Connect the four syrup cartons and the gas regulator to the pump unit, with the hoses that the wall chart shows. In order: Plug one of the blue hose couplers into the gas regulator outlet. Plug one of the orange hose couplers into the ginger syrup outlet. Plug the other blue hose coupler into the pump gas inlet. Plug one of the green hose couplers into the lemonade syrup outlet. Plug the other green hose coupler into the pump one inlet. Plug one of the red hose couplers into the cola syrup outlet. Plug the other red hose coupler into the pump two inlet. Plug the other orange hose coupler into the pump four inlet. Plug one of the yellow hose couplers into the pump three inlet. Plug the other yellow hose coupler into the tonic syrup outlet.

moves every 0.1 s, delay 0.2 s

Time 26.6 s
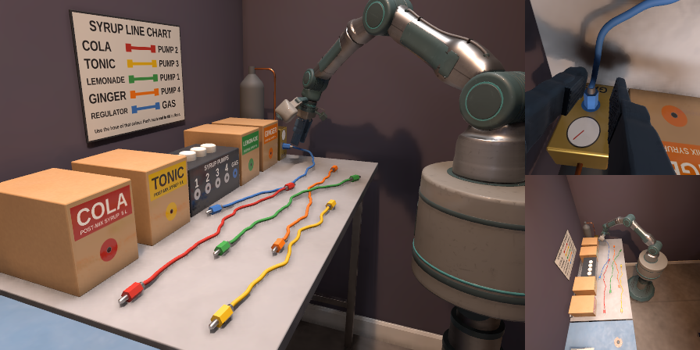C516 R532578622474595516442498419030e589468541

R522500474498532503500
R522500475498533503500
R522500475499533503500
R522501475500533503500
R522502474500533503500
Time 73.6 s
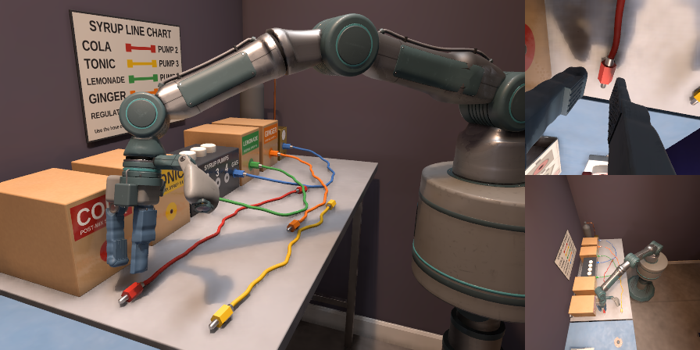C516 R447584392495595469591491460031e538492438

R505520496
R503518498
R502512500
R502510500
R502505500
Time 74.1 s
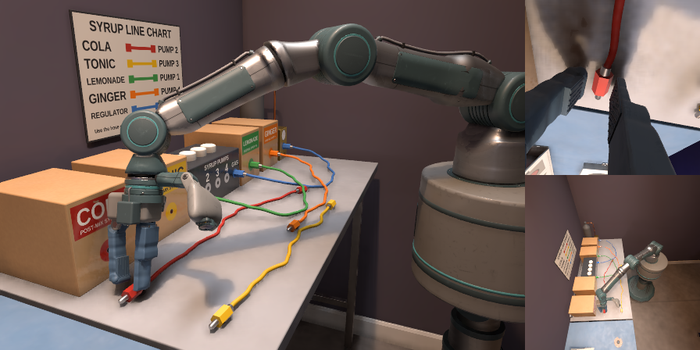C516 R448592390496595468592491463031e537496437

R502502500
hold
hold
R501499501500500500469
hold
hold
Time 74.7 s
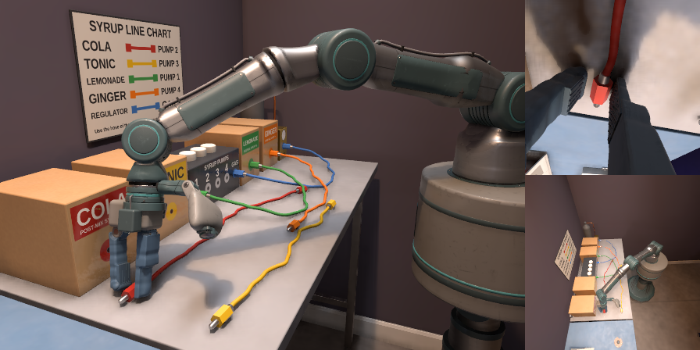C516 R449595390496595468592491463031e536498437

R502499500
hold
hold
R502494500
R502485500
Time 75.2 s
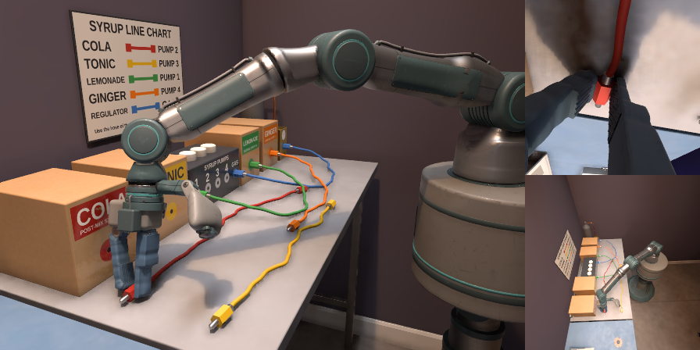C516 R448595390496595468592491463020e536498437

R502474500
R502467500
R502472501
R502484500
R502495500
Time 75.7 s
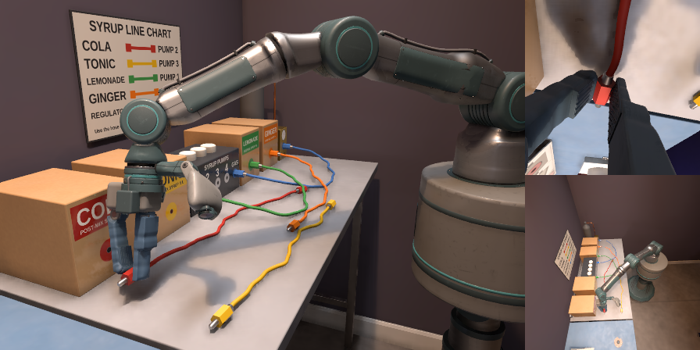C516 R448585390496595468592491463020e538493437

hold
hold
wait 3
R503497501
hold
hold
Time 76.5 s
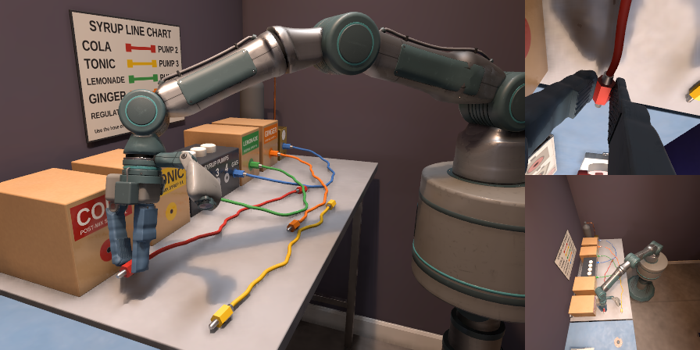C516 R448583390496595468592491463020e538491437

hold
R501498493500507500500
R501497485500514500500
R502495478500521500500
R502495476500524500500
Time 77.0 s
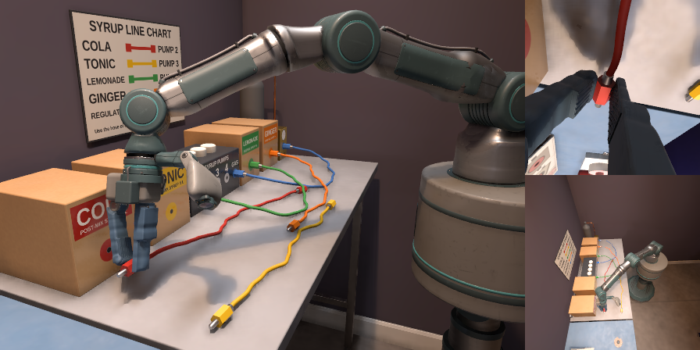C516 R449583390495595468591491460020e538490437

R502495476499526500500
R503496478499527499500
R504496480499528499500
R505495483499529500500
R506495486499530500500
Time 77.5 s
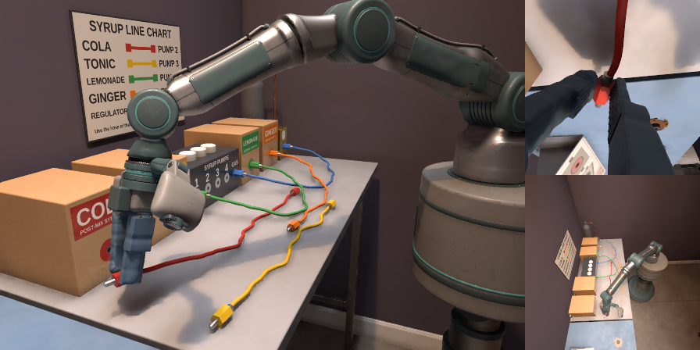C516 R449582378484595472566490426020e542486430

R507495490499530500500
R507497494499530500500
R506497499499530500500
R505498505499529500500
R503498512499527500500
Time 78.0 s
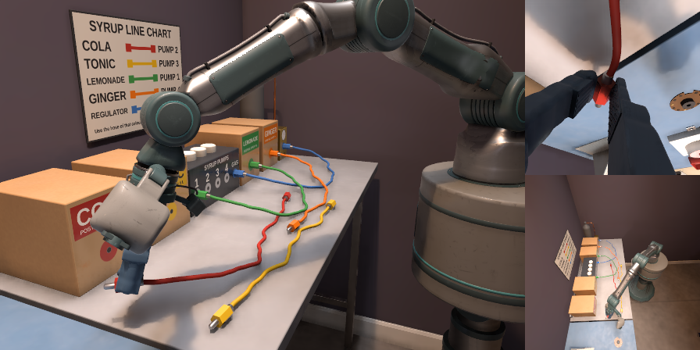C516 R451580372473595483520488403020e547481423

R500499520499524501500
R497500527500520501500
R493502535500516500500
R488504540500512500500
R484504543500508500500
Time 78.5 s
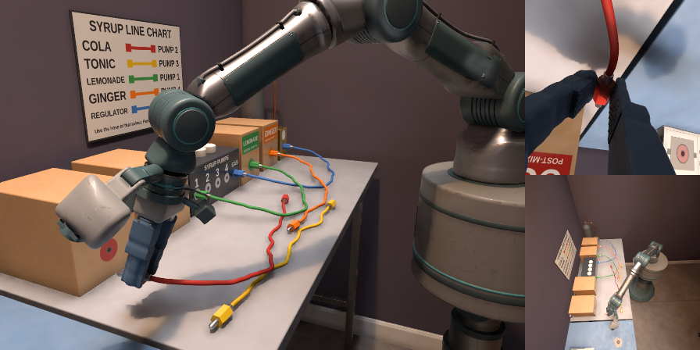C516 R451581379468594495476486404020e549478423

R481503540500505500500
R483501530500503500500
R487499519
R494498509
hold
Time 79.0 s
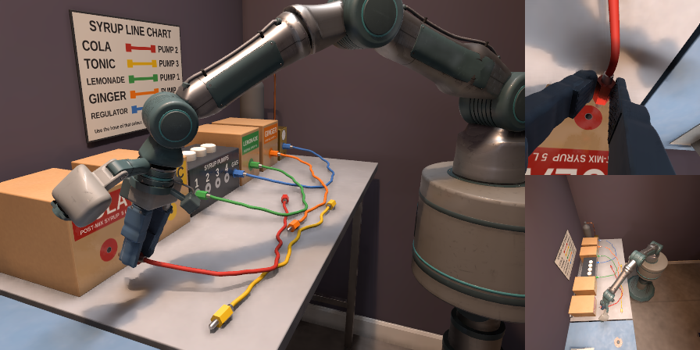C516 R442583398468595498463486408020e544481431

R501498500
hold
hold
R501498500
R499498501500501500500
R498498501
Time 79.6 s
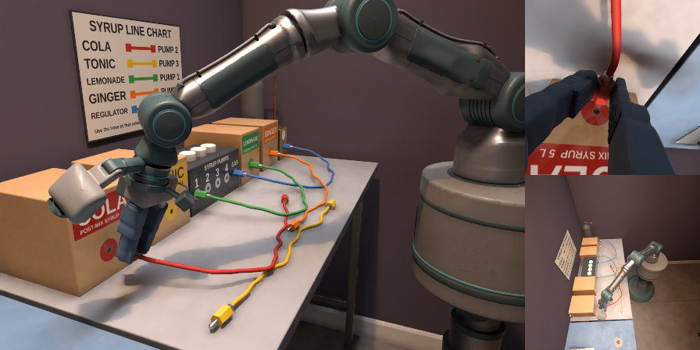C516 R440583401468595499463486408020e543482432

R497499502
R498499502500501501500
R498499502
R498498501
R497498502
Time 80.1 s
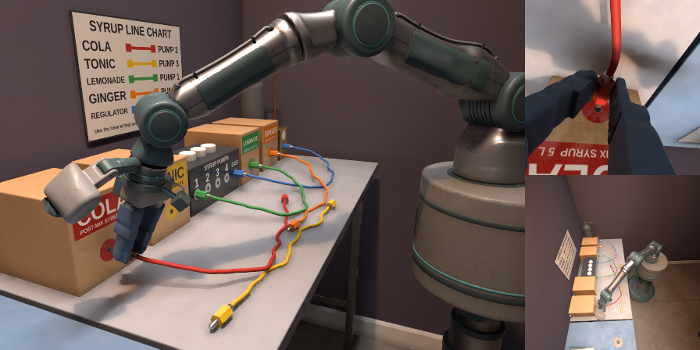C516 R438583401467594499462486409020e542484432

R497499502
R496498502
R497498502
R497498502
R497498503
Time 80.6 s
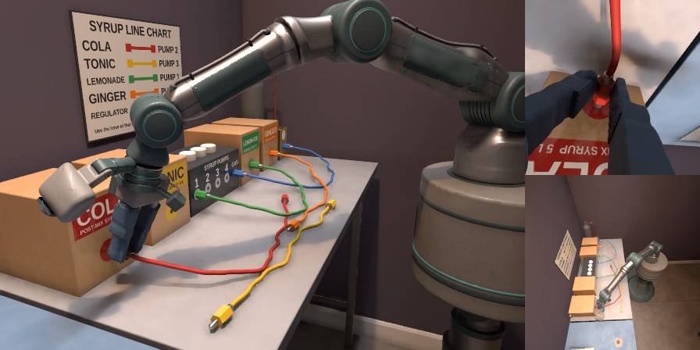C516 R436583402467594499462486409020e541486433

R496498503
R495498503
R495498503
R495498503
R494499504
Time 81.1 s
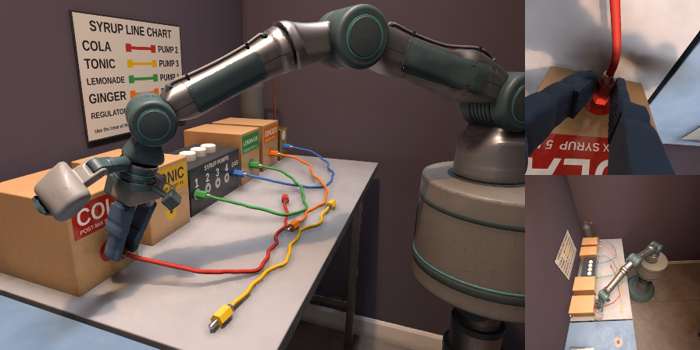C516 R434583403468595499461486409019e540489433

R493499504
hold
R496498503
R496498503
hold
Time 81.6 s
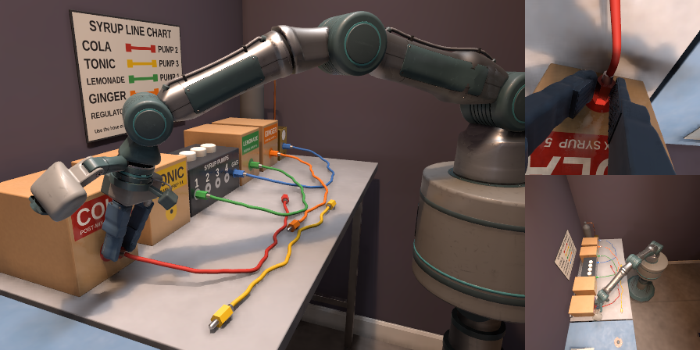C516 R433583403468595499461486409019e539492434

hold
R499498501500500501500
R501498500500500500514
R502498500500500500508
hold
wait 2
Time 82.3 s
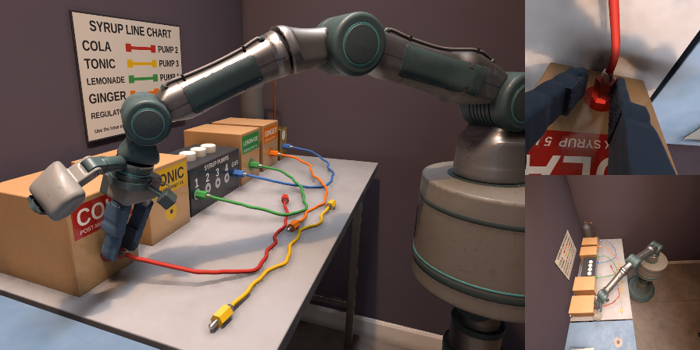C516 R432583404468595499461486409033e539492434

hold
R503497500
R504491499
R506484500
R514482511
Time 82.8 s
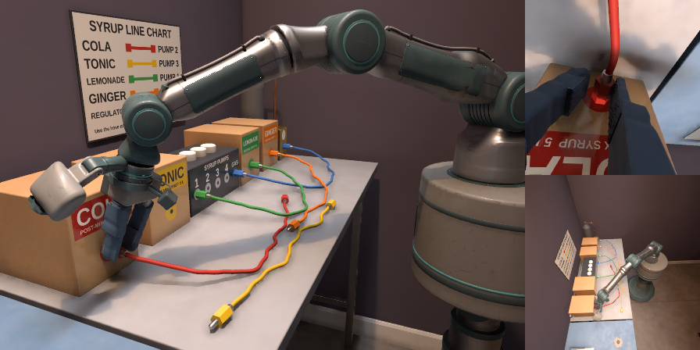C516 R433583403468595499461486409028e539491434

R524487525500501500503
R531491538500507500500
R534494544500514500500
R536497546500517500500
R536498546500517500500
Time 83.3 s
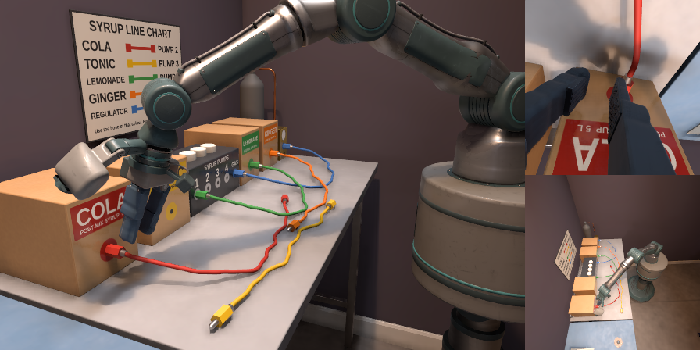C516 R441577412467595500458486410030e544475438

R536499546500518500500
R536499545500518499500
R536499546501518499500
R535499546501517500500
R536500546501517500500
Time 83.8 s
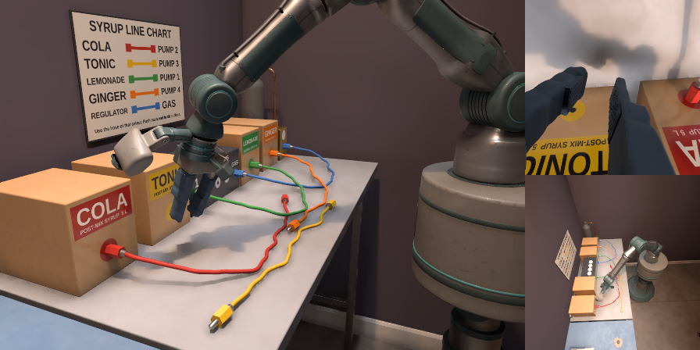C516 R458577435468594509433485427031e553458447

R536501545500518500500
R536501545500518500500
R536501546501518499500
R536501546501517499500
R535501545501517500500
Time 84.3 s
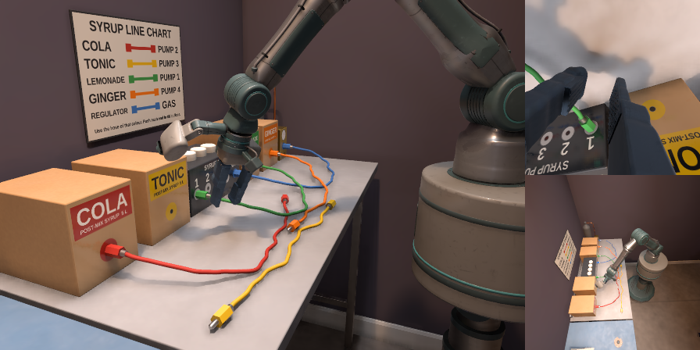C516 R475578458472594518415484451031e560448456

R536502545501518500500
R536502545501518500500
R536503545501518500500
R536504545501517500500
R536505545501517499500
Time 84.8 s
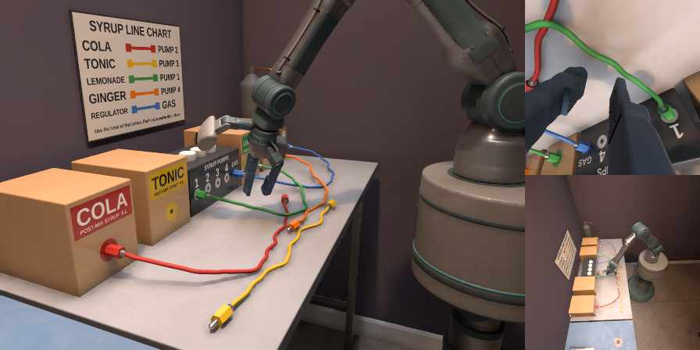C516 R493579482479594526404484479031e565443465

R534506544501516499500
R528507535501511500500
R520508524
R511505512
hold
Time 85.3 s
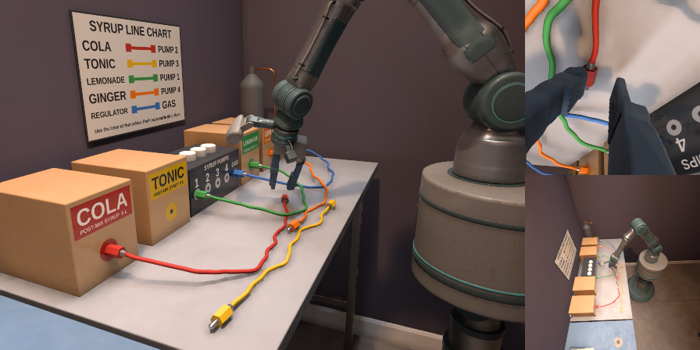C516 R509583503487594531401484505031e568441475

hold
hold
hold
hold
R500499500
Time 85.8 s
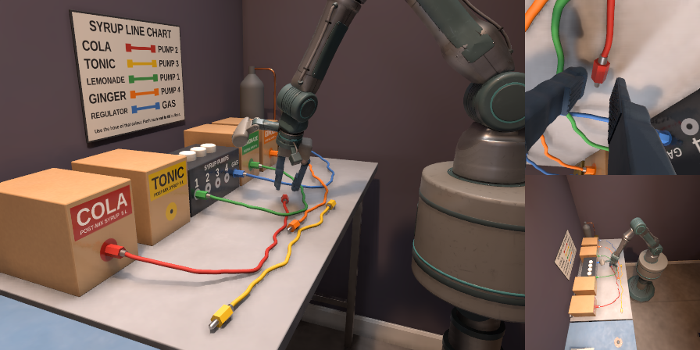C516 R512584506487594532401484506031e568441477

hold
hold
hold
R502507501500499500500
R503515502500498500500
R503519502
